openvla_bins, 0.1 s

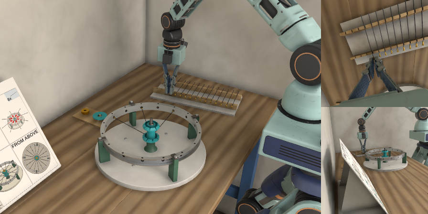R 36 -73 1482, -3 86 52, 92 22 -31, 5. Base. Camera 752, 3 -86 -51

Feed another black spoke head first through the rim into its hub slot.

119 124 114 128 131 131 0 128 128 128
